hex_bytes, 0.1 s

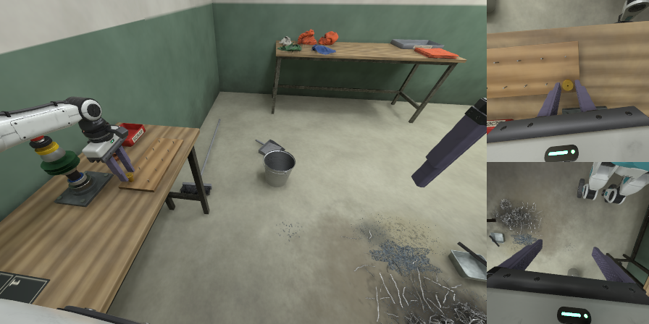R 361 223 179, 0 100 0, -98 0 21, 128. L -430 495 447, 0 100 0, -5 0 -100, 37. Base. Camera 549, 0 70 72, 100 0 0

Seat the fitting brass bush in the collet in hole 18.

8008008008008008000007FE803805800800800B69800800800
